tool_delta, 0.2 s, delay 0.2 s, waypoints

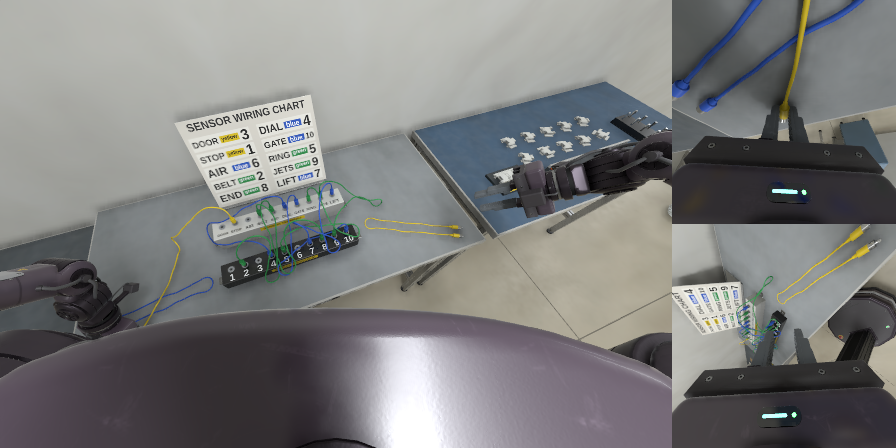R 366 456 326, -65 73 22, 54 64 -54, 28. L -563 691 10, -9 90 -42, 98 0 -21, 13. Base. Head 0 60. Camera 706, 0 87 50, 100 0 0

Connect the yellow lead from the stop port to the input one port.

R499499500500500499500 L489499448500500499487 B500500500 E499500
